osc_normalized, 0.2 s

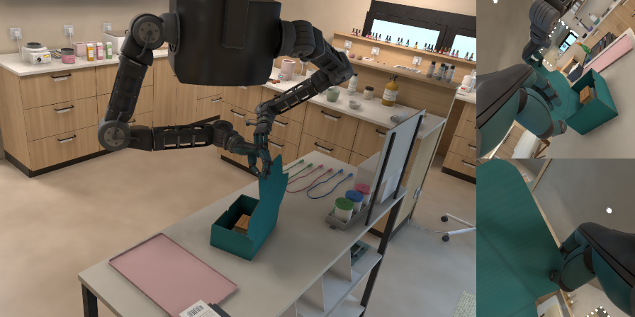R 277 88 1151, 77 6 -63, 47 62 63, 0, tips 14 42 121, 20 53 124, 4 57 124, -13 60 123. L -48 211 1060, 58 -3 -82, -69 51 -51, 25, tips 15 -27 124, 21 -67 125, 4 -67 125, -13 -68 122. Base. Camera 1311 -389 1770, -84 31 -45, 30 95 11

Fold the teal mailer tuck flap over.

[-0.011, -0.016, -0.028, 0.163, -0.139, -0.002, 1.00, 0.000, 0.000, 0.000, 0.000, 0.000, 0.000, 0.000, 0.000, 0.000, 0.000, 0.000, 0.000, 0.000, 0.000, 0.000, 0.000, 0.000, 0.000, 0.47, 0.000, 0.000, 0.000, 0.000, 0.000, 0.000, 0.000, 0.000, 0.000, 0.000, 0.000, 0.000, 0.000, 0.000, 0.000]
